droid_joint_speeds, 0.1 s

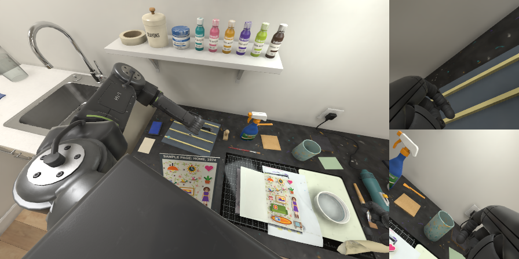R joints -50 52 41 130 70 -40 -9, 378 -379 235, 28 9 -95, 91 28 30, 22, tips 14 15 90, 14 63 92, 6 37 62, -8 34 55, -18 33 50. L joints 83 44 -128 104 29 -63 122, 497 255 78, 0 0 -100, -87 -50 0, 12, tips 14 -22 90, 15 -56 91, 5 -36 62, -8 -33 55, -18 -33 50. Torso joints 798. Base. Head 31 54. Camera 114 38 698, 49 30 -81, 52 -85 0

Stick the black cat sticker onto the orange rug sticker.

[0.01, 0.01, 0.00, 0.00, 0.00, -0.01, 0.01, 0.72, 0.000, 0.000, 0.000, 0.000, 0.000, 0.000, 0.000, 0.000, 0.000, 0.000, 0.000, 0.000, 0.000, 0.000, 0.000, -0.29, 0.33, 0.29, 0.05, -0.33, 0.14, -0.32, 0.85, 0.000, 0.000, 0.000, 0.000, 0.000, 0.000, 0.000, 0.000, 0.000, 0.000, 0.000, 0.000, 0.000, 0.000, 0.000, -0.003, 0.000, 0.000, 0.00, 0.00, 0.00]
